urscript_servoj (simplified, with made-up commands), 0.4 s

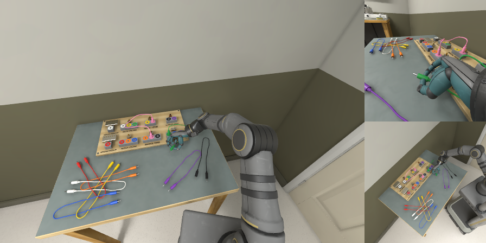R joints -3 50 19 83 45 63 -66, 426 281 37, -62 24 -74, 36 93 1, 2, tips 15 28 90, 15 48 91, 5 37 53. Torso joints 540. Base. Camera 20 171 654, 69 10 -71, 15 -99 0
servoj([-0.0485, 0.8793, 0.3322, 1.4486, 0.7895, 1.0956, -1.1441])
rq_move(248)
set_thumb([0.015, 0.028, 0.090])
set_index([0.015, 0.048, 0.091])
set_middle([0.005, 0.037, 0.053])
set_torso([0.540])
set_base([0.000, 0.000, 0.0000])

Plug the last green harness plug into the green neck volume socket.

servoj([-0.2277, 0.7692, 0.3257, 1.2865, 0.6649, 0.9607, -1.0961])
rq_move(255)
set_thumb([0.015, 0.033, 0.088])
set_index([0.016, 0.042, 0.089])
set_base([0.000, 0.000, -0.0001])
